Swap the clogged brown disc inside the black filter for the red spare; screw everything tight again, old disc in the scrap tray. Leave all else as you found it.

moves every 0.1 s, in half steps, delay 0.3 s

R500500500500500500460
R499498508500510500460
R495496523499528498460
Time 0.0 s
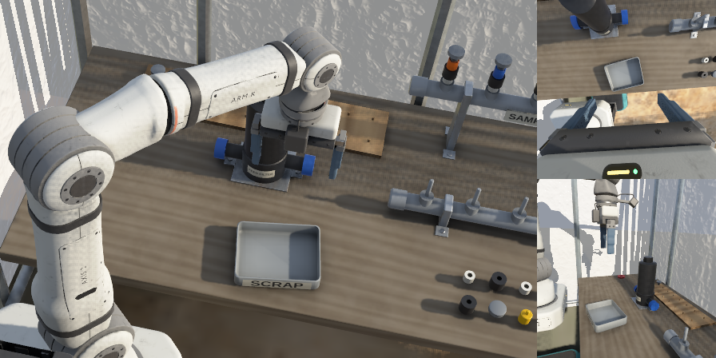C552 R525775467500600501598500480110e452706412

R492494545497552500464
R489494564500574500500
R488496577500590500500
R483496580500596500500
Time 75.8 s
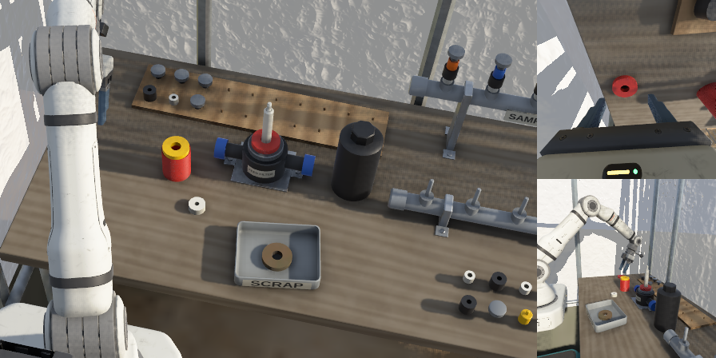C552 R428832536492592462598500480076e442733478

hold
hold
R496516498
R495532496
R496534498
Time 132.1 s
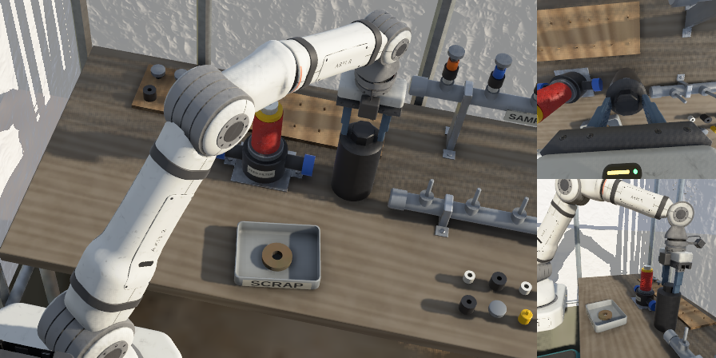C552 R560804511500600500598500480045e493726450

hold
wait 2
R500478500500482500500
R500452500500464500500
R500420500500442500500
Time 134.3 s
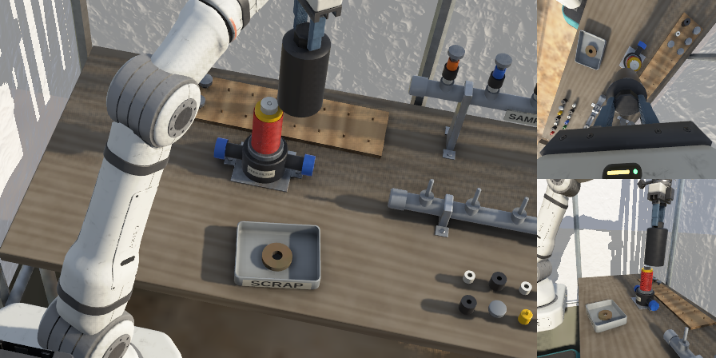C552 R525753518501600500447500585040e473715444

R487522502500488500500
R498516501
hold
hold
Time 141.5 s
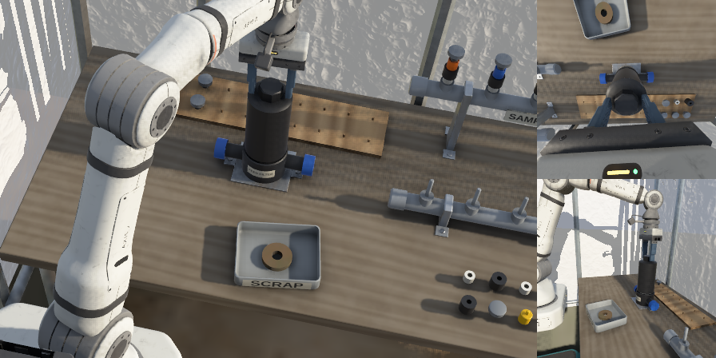C552 R517788520500600500400500496053e469714442

R500498500498396501500
R500498500498396501500
R502500499500394500500
R500500500500394500500
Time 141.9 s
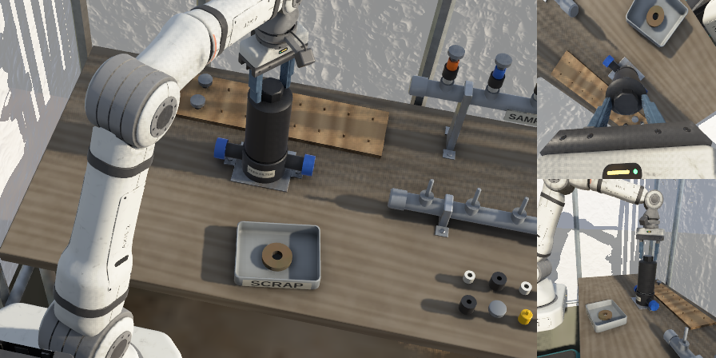C552 R517788520500600500432500426053e469714442

R500500500498396501500
R500498500498396501500
R500500500500394503500
R499500498500394503500
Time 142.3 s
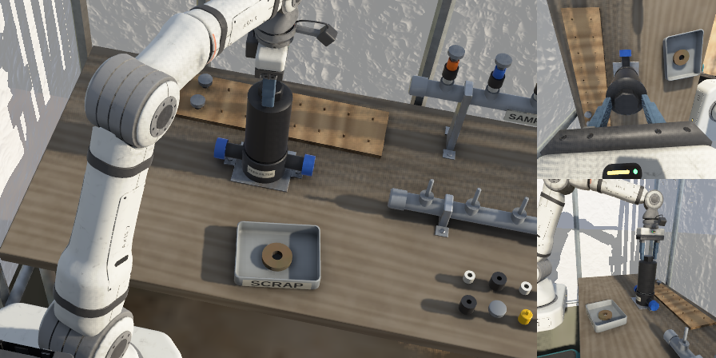C552 R517788520501600500504500400053e469714442

R500500500500394500500
R500498500500396500500
R500498500498396501500
R500500500498394501500
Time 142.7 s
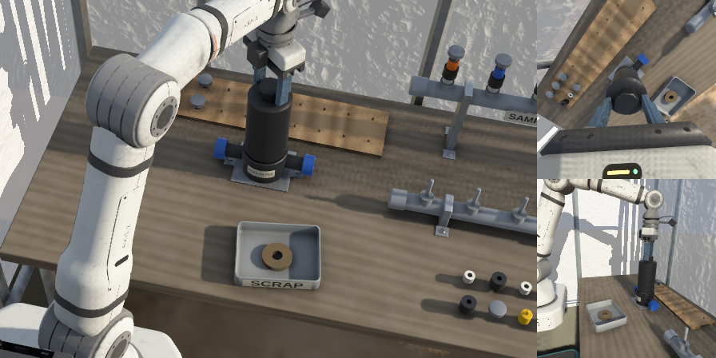C552 R517788520500600500574500432053e469714442

R500500500500394500500
R499498498500396500500
R500498500498396501500
R500500500498394501500
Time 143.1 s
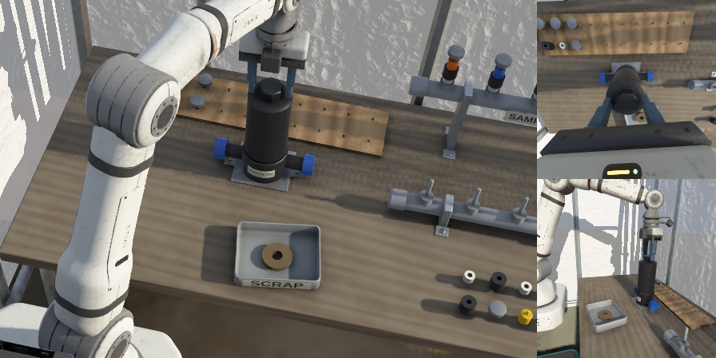C552 R517788520500600500600500505053e469714442

R500500500500394500500
R499500498500396500500
R500500500498396501500
R501500502498394501500
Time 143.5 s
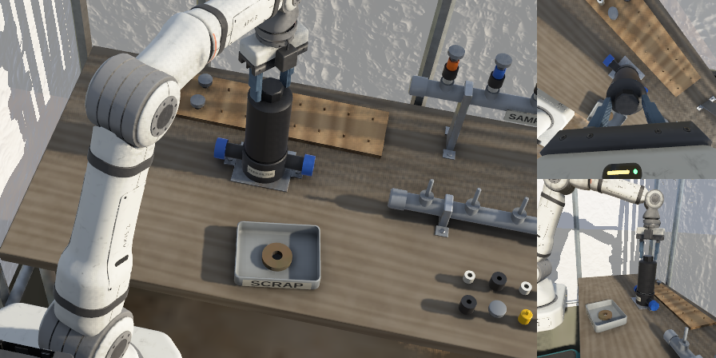C552 R517788520500600500567500574053e469713442

R500498500501394502500
R499498498501398502500
R502500499500430500500
hold
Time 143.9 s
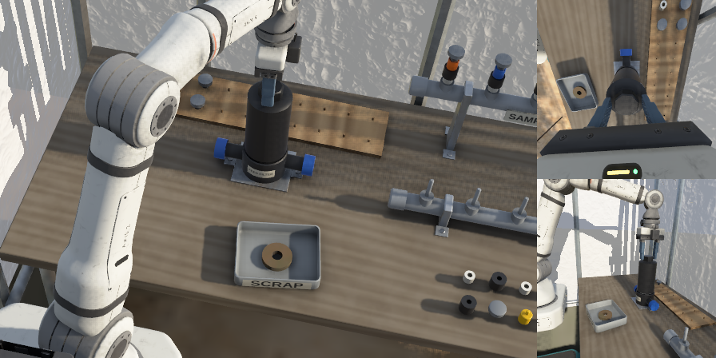C552 R517788520500600500495500600053e469713442

R500500500500494500500
hold
hold
R500500500500502500460
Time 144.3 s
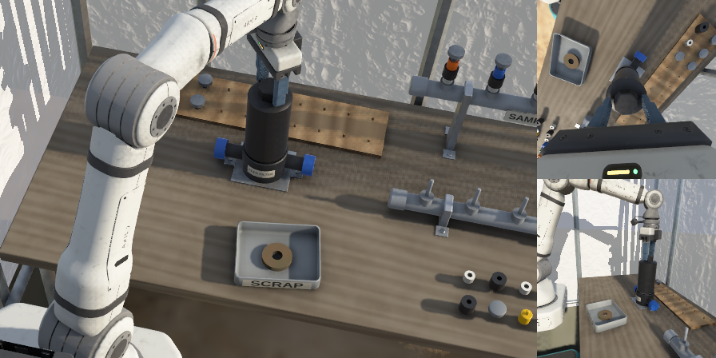C552 R517788520500600500456500590053e469713442

R500500500500502500460
R500500500500500500460
R500498500500500500460
R500498500500502500490
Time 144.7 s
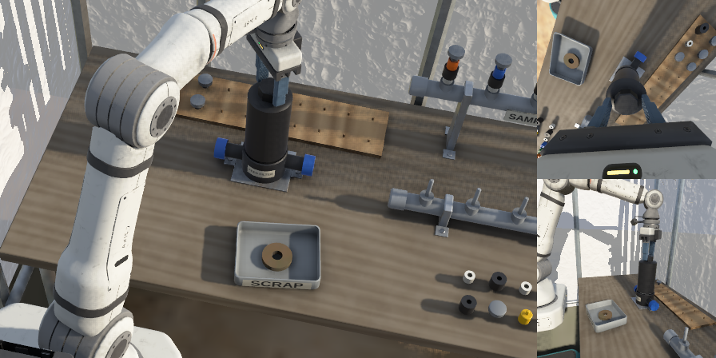C552 R517788520500600500456500590047e469713442

R500498500500536500490
R500500500500578500490
R500500500500600500500
R500500500502604499500
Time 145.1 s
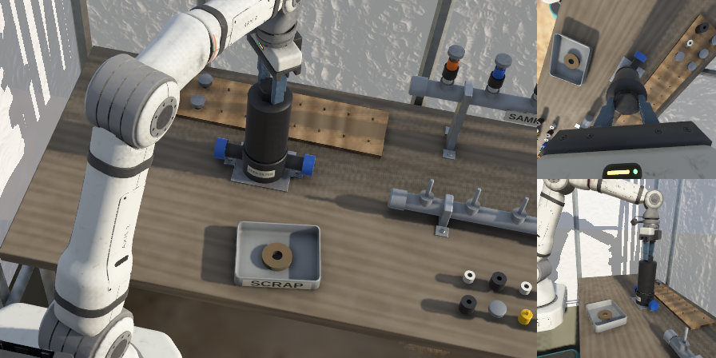C552 R517788520500600500459500591040e469713442

R500500500500604497500
R500500500500604497500
R500500500500606497500
R500500500500606497500
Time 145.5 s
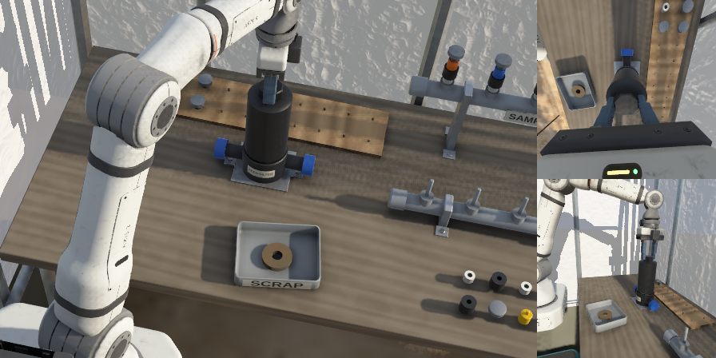C552 R517788520500600500531500595040e469714442

R500500500500604497500
R498500501500604497500
R498500501500606497500
R498500501499606496500
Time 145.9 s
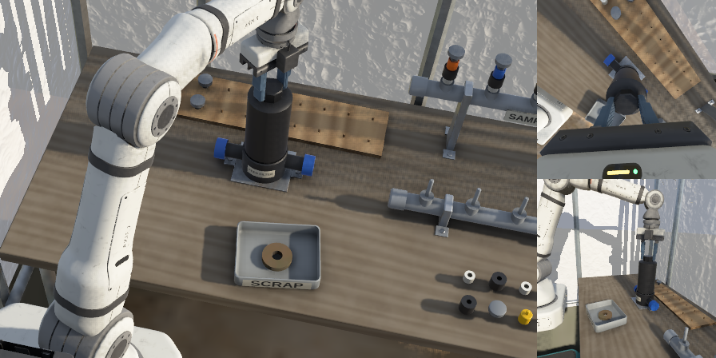C552 R517788520499600500589501546040e469714442

R498500501499604496500
R498500501499604496500
R498500501499606496500
R498500501499606496500
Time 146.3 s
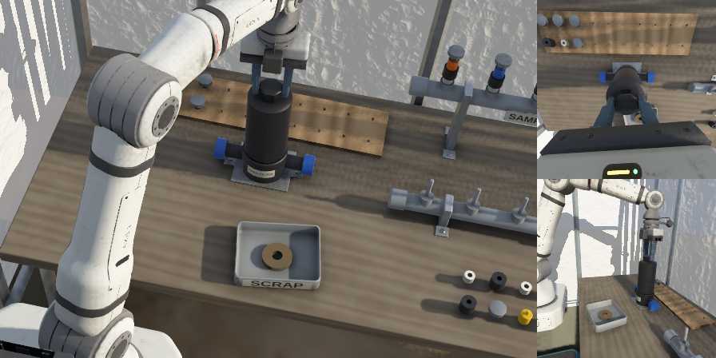C552 R517788520499600500595501469040e469714442

R498500501499604496500
R498500501499604496500
R498500501499606498500
R498500501499606498500
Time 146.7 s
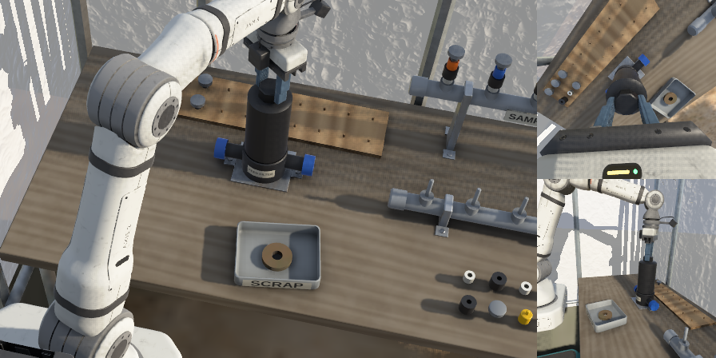C552 R517789520499600500546501411040e469714442

R498500501499604498500
R498500501499604498500
R498500501499606498500
R498500501499606498500
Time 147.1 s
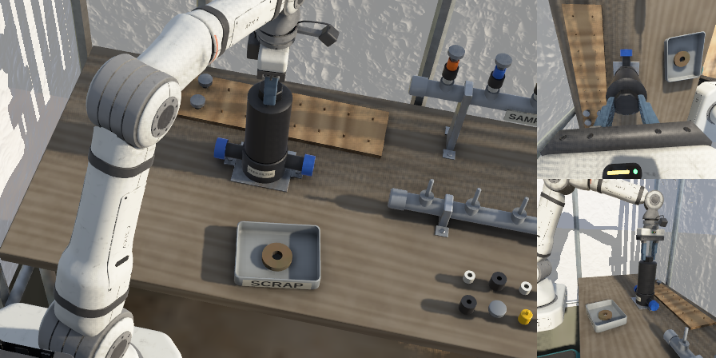C552 R517789520499600500469500405040e469714442

R498500501499606498500
R498500501498604497500
R498500501498604497500
R498500501499602498500
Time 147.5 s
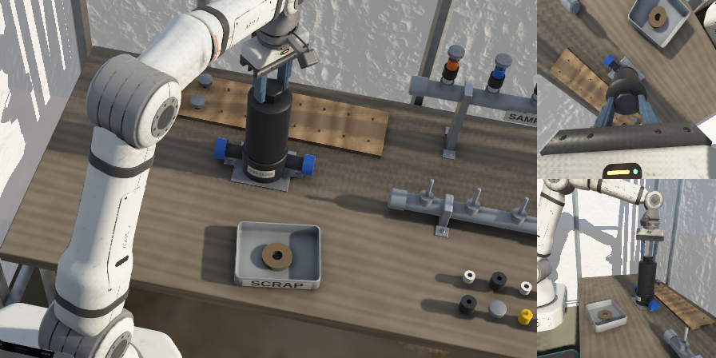C552 R517789520499600501411499454040e469714442

R498500501500570497500
R500500500499528498500
R500500500499506498500
hold
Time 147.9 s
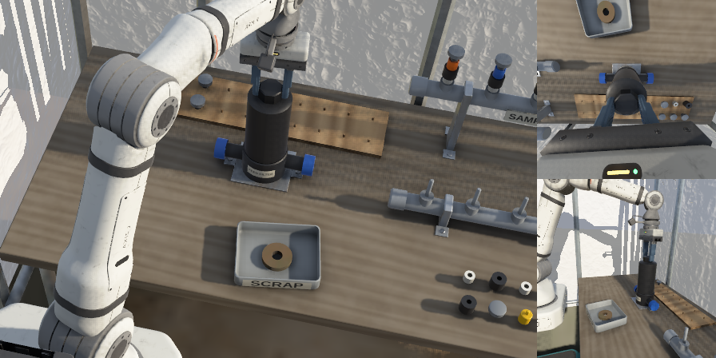C552 R517789519499600500404499527040e469714442

R500500500499500498513
hold
hold
hold
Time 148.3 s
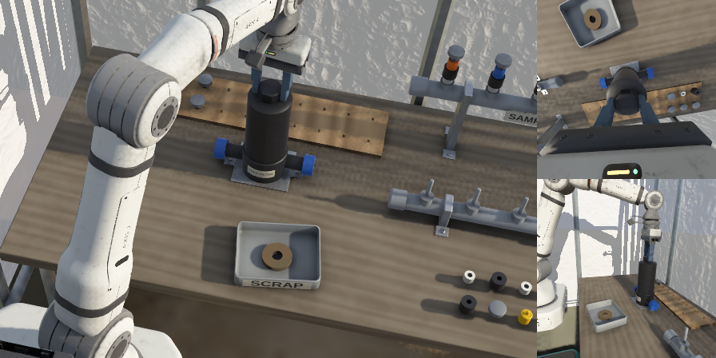C552 R517789519499600500406499533040e469714442

R500500500499496498500
R500500500500464500500
R500500500500424500500
R500500500500402500500
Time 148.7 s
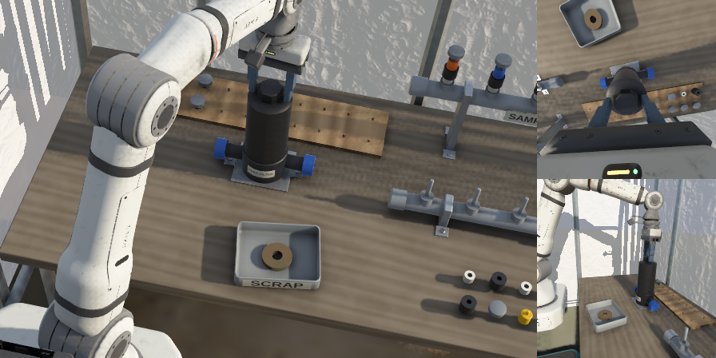C552 R517789520500600500405500532053e469714442

R500500500498396501500
R500500500498394501500
R500500500500394503500
R500498500501394502500
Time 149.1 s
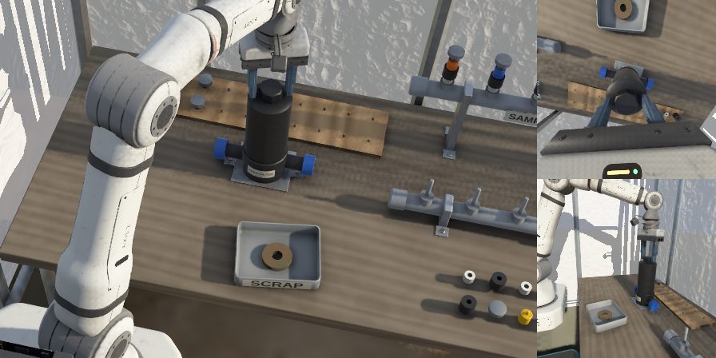C552 R517789520500600500405500467053e469714442

R500500500500396500500
R499500498498396501500
R500500500498394501500
R500500500498394501500
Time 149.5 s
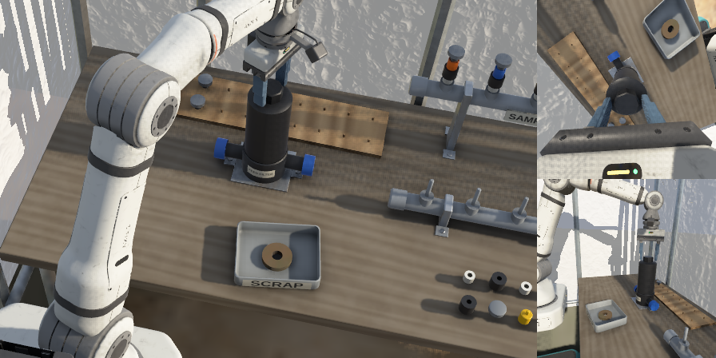C552 R517789520500600500456500410053e469714442

R500500500500398500500
R500500500500430500500
hold
hold
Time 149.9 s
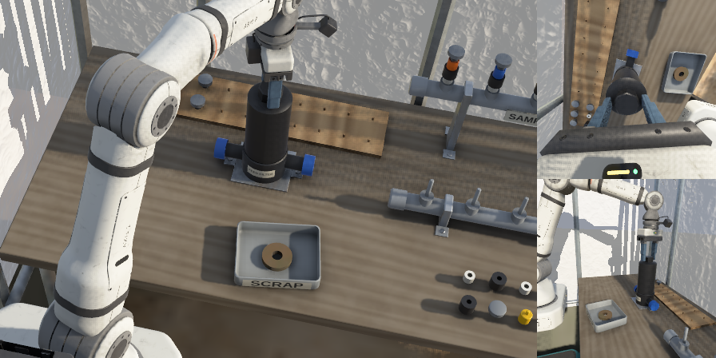C552 R517789520500600500532500405053e469714442

R500498500500500500500
hold
R500500500500500500460
R500500500500500500460
R500500500500500500460
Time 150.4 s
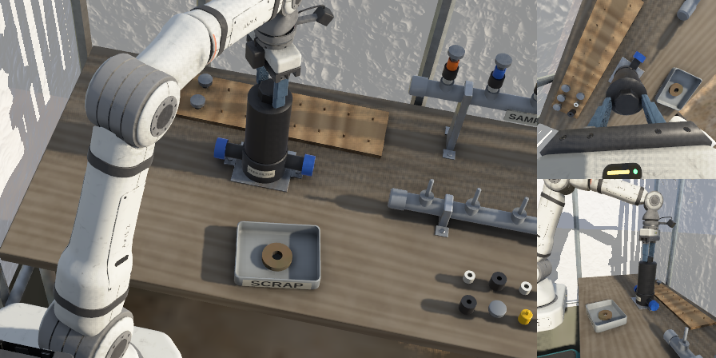C552 R517789520501600500544500410053e469714442

R499500498500500500460
R499500498500500500460
R500500500500500500490
R500500500500504500490
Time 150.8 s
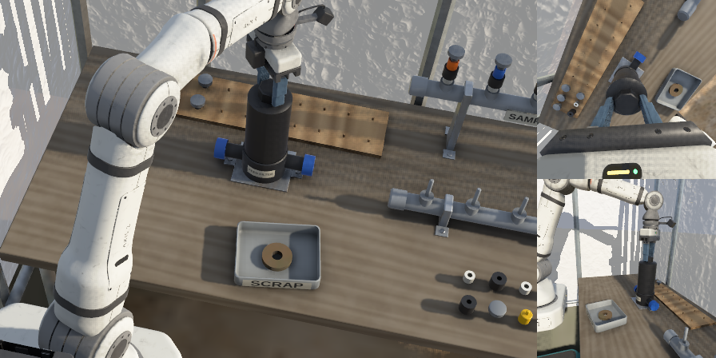C552 R517789520501600500544500410040e469714442

R500500500500534500490
R500500500500570500500
R500500500500592500500
R500500500502596499500
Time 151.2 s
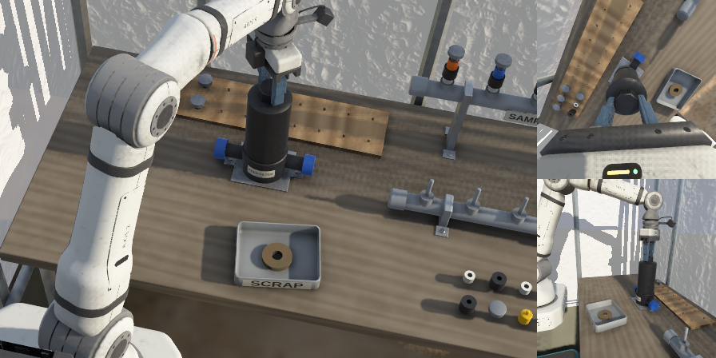C552 R517789520501600500540500408040e469714442

R500500500502580499500
R500500500502562499500
R500500500502552499500
R500500500502548499500
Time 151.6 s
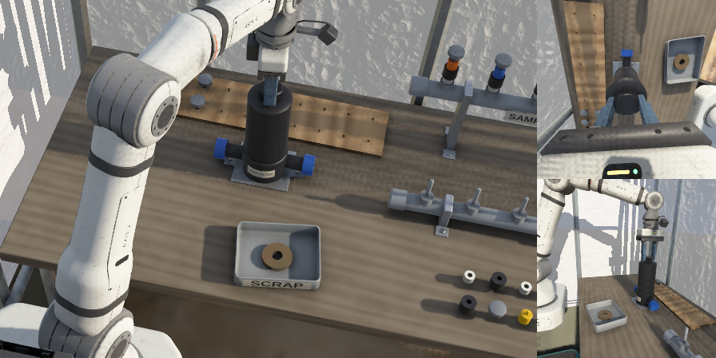C552 R517789520500600499476499403040e469714442

R500500500502538499500
R500500500500528497500
R500500500500524497500
R500498500502524499500
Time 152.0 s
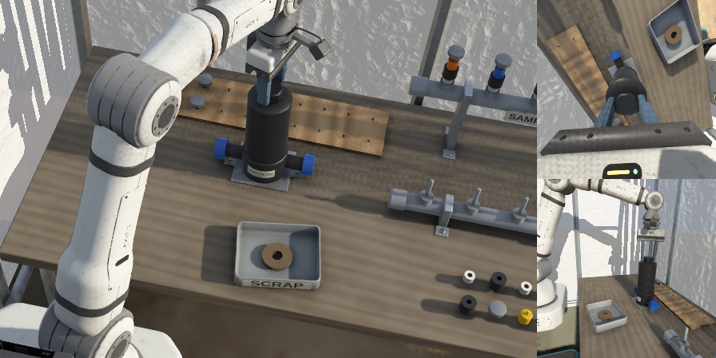C552 R517789520499600499442499418040e469714442

R500498500502518499500
R500498500502512499500
R500498500502510499500
R500498500502510499500
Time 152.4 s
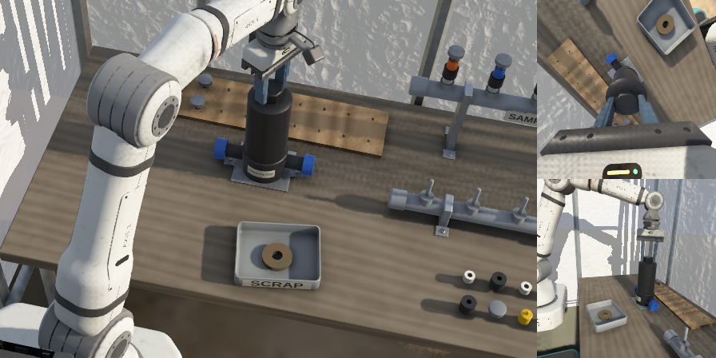C552 R517789520499600499430499429040e469714442

R500498500502510499500
R500500500500500500500
hold
hold
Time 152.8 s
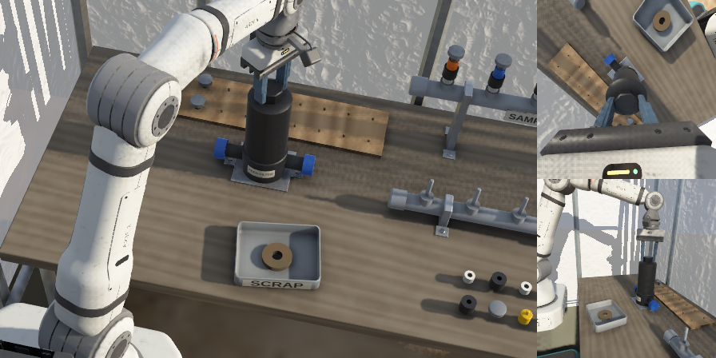C552 R517789520499600500427499432040e469714442

hold
hold
R500500500500498500530
hold
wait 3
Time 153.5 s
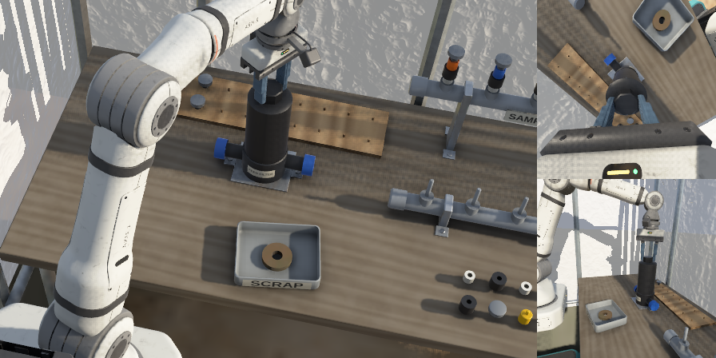C552 R517789520499600500427500432047e469714442

hold
hold
hold
R500476500500500500540
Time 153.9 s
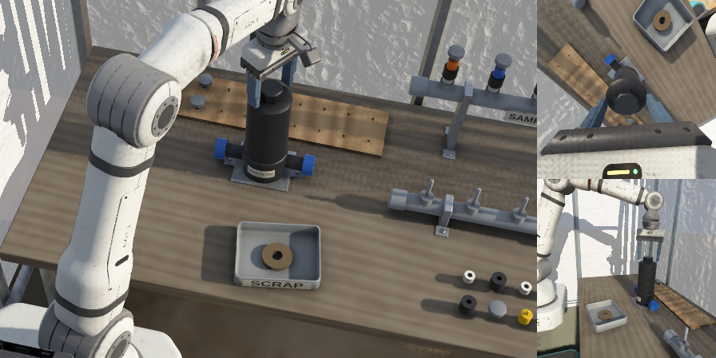C552 R517789520499600500427500432070e469714442

R499448498
R499424491
R496410481
R492412457
R487426436
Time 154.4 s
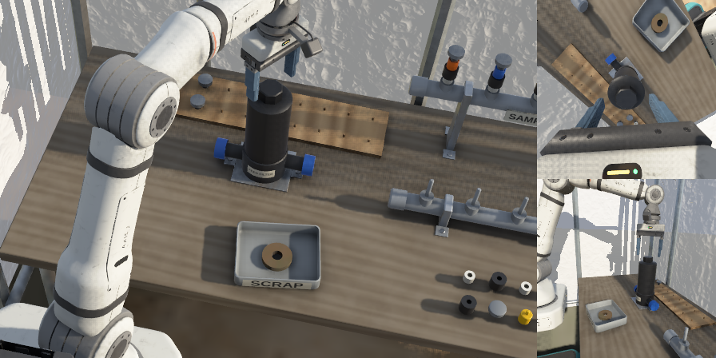C552 R517780519499600500427500432088e468713440

R484440426
R484452426
R488466442
R491478463
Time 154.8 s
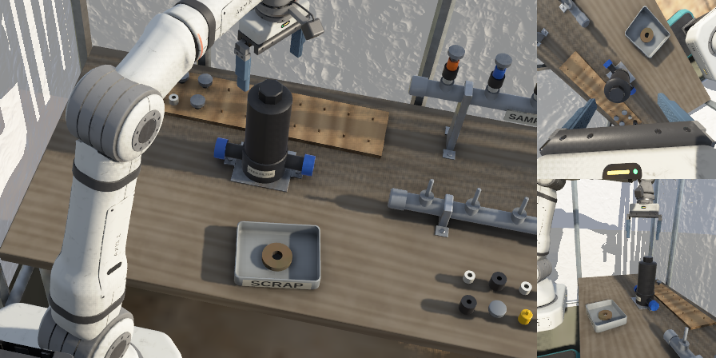C552 R514763507500600500427500431110e463709430

R496492483
hold
hold
hold
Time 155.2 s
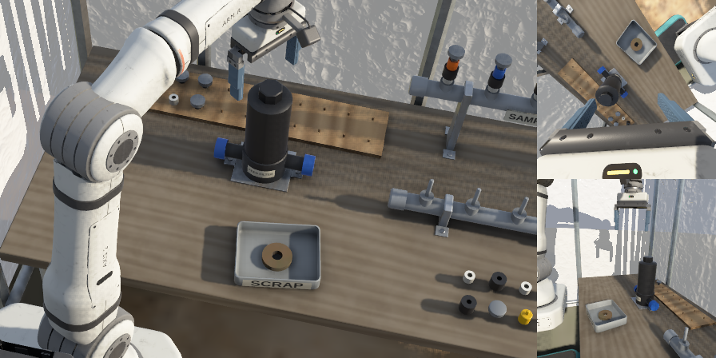C552 R512758498500600500427500431110e458707423

hold
hold
hold
hold
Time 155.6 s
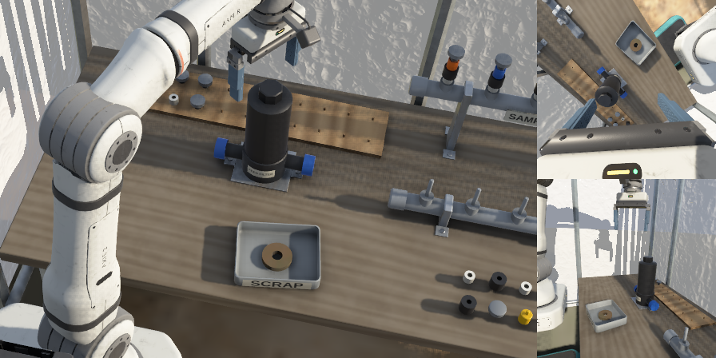C552 R513758498499600500427500431110e458707423

hold
hold
hold
hold
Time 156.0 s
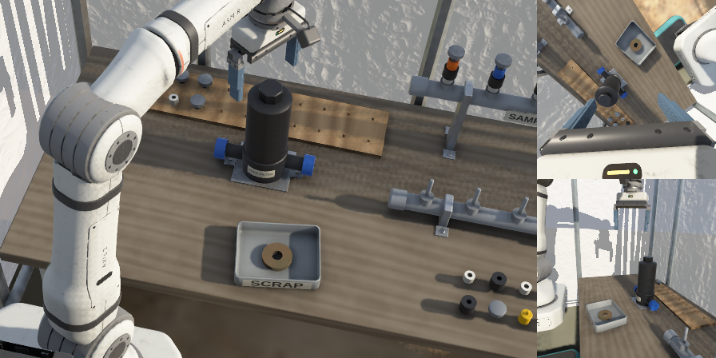C552 R513758498499600500427500431110e459707423

hold
hold
hold
hold
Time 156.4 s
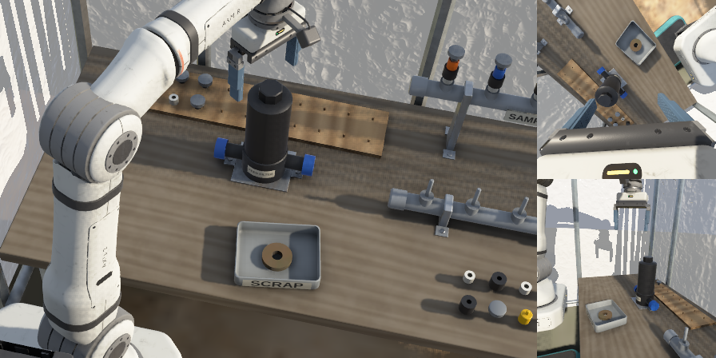C552 R513758498499600500427500431110e459707423

done
